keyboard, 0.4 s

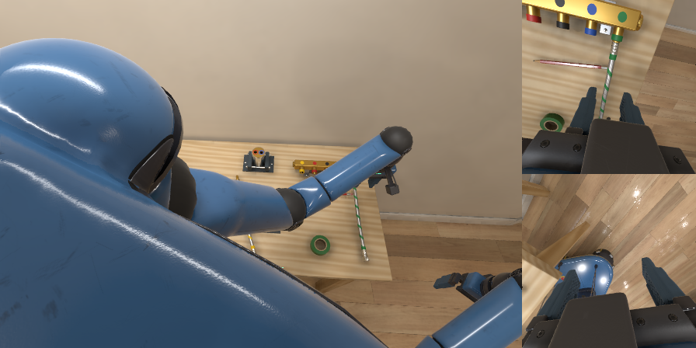R 534 758 50, 0 100 0, 75 0 -67, 94. L 332 718 382, 1 100 2, 100 -1 -3, 37. Base. Head 42 60. Camera 840, 0 87 50, 100 0 0

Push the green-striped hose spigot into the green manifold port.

L> r3 s2
